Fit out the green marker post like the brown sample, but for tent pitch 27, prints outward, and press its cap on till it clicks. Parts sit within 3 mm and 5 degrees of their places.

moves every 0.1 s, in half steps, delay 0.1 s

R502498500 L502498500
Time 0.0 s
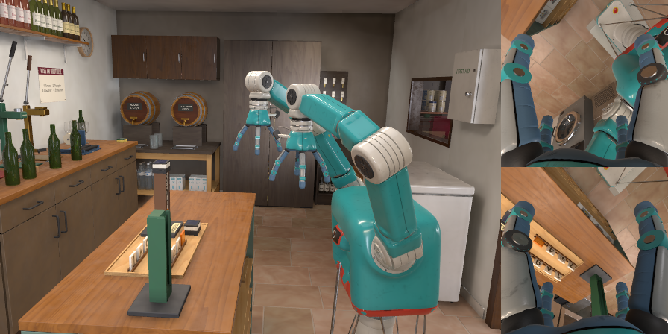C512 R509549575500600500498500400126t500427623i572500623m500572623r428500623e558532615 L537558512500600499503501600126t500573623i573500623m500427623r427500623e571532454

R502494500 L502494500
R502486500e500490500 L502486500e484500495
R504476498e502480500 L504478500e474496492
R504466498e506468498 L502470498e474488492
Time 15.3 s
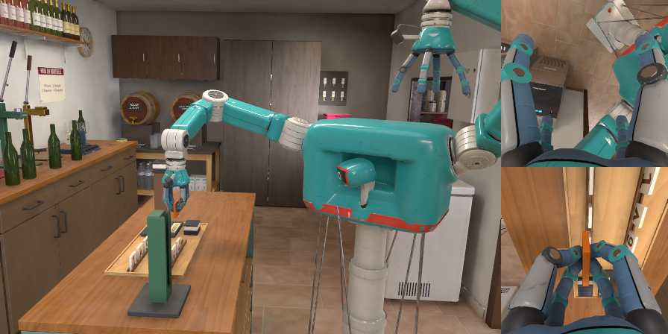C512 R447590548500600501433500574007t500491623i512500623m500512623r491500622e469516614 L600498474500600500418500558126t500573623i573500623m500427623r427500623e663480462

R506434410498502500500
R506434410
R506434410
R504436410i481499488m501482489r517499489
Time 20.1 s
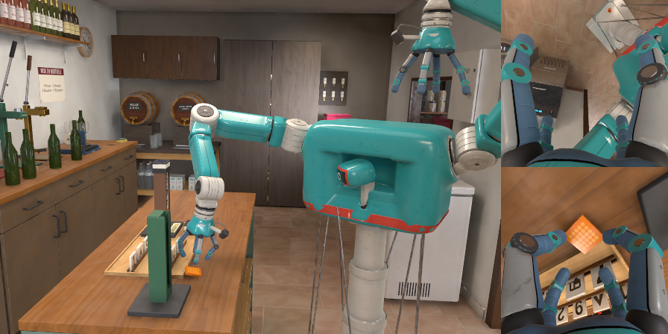C512 R464624532480598502403481486056t500465623i535500623m500535624r465500623e464529589 L600498474500600500418500558126t500573623i573500623m500427623r427500623e662480462

R498522504496498499500
R495538505494498499500
R494544503
R494538501498498500500
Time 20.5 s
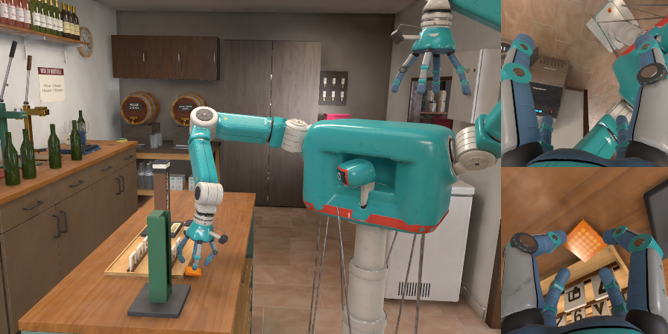C512 R463632532481598499403481485056t500465623i535500623m500535624r465500623e464533588 L600498474500600500418500558126t500573623i573500623m500427623r427500623e662480462

R496526499
R498516500
R498512502
R498508502
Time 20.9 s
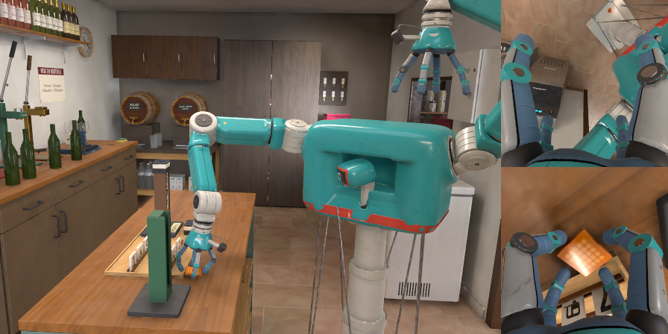C512 R463636532481598498403481484056t500466622i535500623m500535624r465500623e464536587 L601498474500600500418500558126t500573623i573500623m500427623r427500623e662480462

Rt500499501
hold
hold
R496506501t500502502i495500500m500495500r504500500
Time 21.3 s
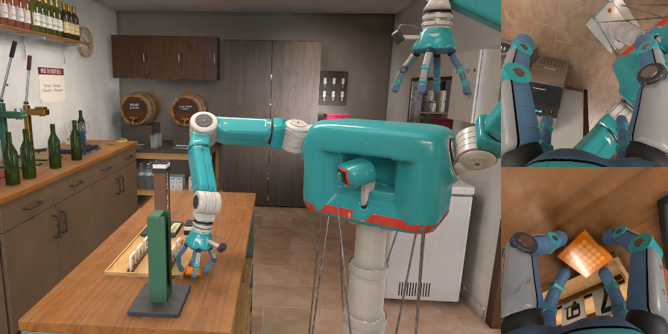C512 R463636532482598498403482484055t500466622i535500623m500535624r465500623e464536587 L601498474500600500418500558126t500573623i573500623m500427623r427500623e662480462

Rt500503501m500494500r505500500
Rt500504501i495500500m500494500r505500500
Rt500505500i495500500m500499499r505500500
Rt500504500i495500500r505500500
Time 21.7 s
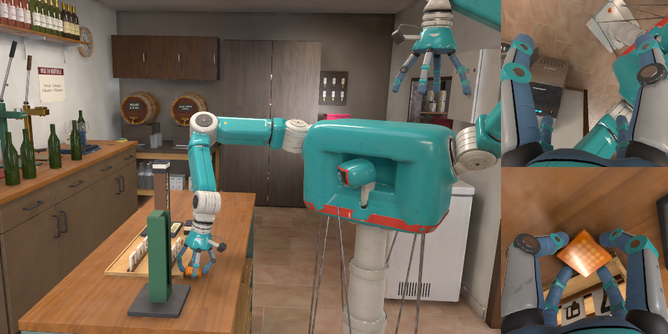C512 R463636532482598498403482484048t500470623i530500623m500531624r470500623e464536587 L601498474500600500418500558126t500573623i573500623m500427623r427500623e662480462

Rt500504500i495500500r505500500
Rt500504501i494500500r505500500
Rt500501501i499500500r500500499
Rt500502500i494500498m500494499r506500498
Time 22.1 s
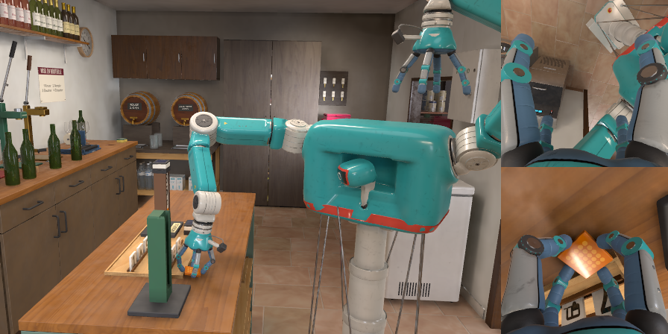C512 R463636532482598498403482484047t500472623i527500624m500532623r472500624e464536587 L601498474500600500418500558126t500573623i573500623m500427623r427500623e662480462

Rt500504498i490500496m500490497r510500496
Rr510500497
R498506502500500502500m500491498
R500504502m500492498
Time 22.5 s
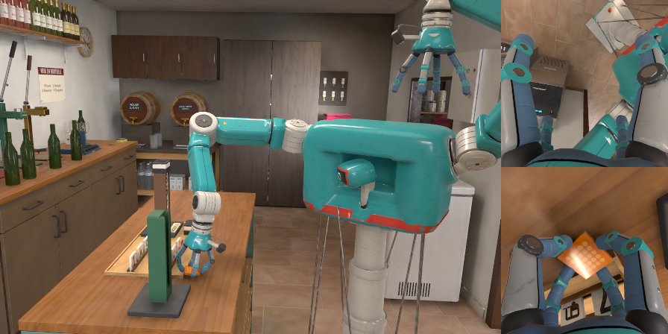C512 R462636532481598498403481484045t500473622i526500623m500531622r473500623e464536587 L600498474500600500418500558126t500573623i573500623m500427623r427500623e662480462

hold
hold
R500498502
R500494502
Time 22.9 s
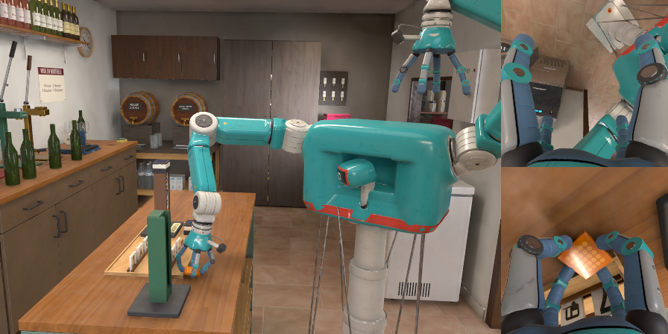C512 R462636532481598498403481484045t500473622i526500623m500531623r473500623e464536587 L600498474500600500418500558126t500573623i573500623m500427623r427500623e662480462

R502488502
R502480502
R502476502
R500474500
